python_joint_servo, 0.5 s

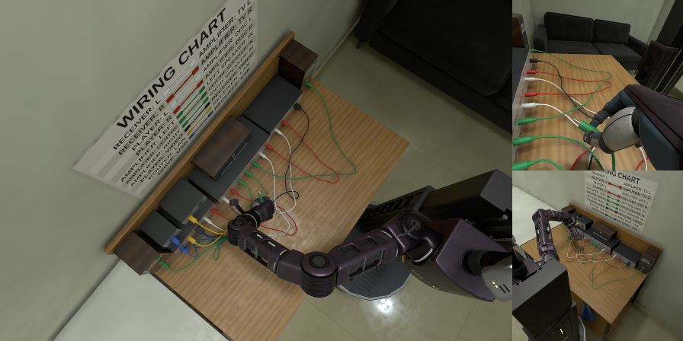R joints 115 24 120 79 6 75 -18, 225 -560 144, -31 -39 -87, -79 61 0, 1, tips 14 29 105, 14 49 106, 6 37 54, -8 35 48, -18 34 44. Torso joints 560. Base. Camera 368 -467 1240, -19 -15 -97, -61 79 0
arm.servo_j([2.014, 0.422, 2.102, 1.373, 0.106, 1.301, -0.306])
arm.gripper.move(0.001)
arm.move_thumb(0.014, 0.029, 0.105)
arm.move_index(0.014, 0.049, 0.106)
arm.move_middle(0.006, 0.037, 0.054)
arm.move_ring(-0.008, 0.035, 0.048)
arm.move_little(-0.018, 0.034, 0.044)
torso.move(0.560)
base.move(0.000, 0.000, 0.000)

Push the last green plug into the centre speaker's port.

arm.servo_j([2.042, 0.554, 2.014, 1.375, 0.053, 1.168, -0.433])
arm.gripper.move(0.000)
arm.move_thumb(0.015, 0.045, 0.099)
arm.move_index(0.016, 0.033, 0.100)
arm.move_ring(-0.009, 0.036, 0.048)
arm.move_little(-0.018, 0.035, 0.043)
